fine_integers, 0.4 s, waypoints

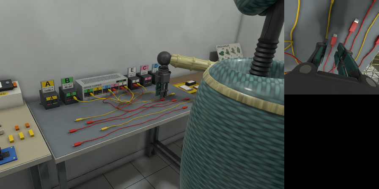R 487 -609 50, -1 -1 -100, -86 50 1, 30. Base. Camera 113 577 598, 36 -84 -41, -91 -42 6
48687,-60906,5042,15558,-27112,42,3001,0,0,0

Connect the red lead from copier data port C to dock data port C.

48414,-60976,1845,15969,-26918,92,2397,-5,0,5
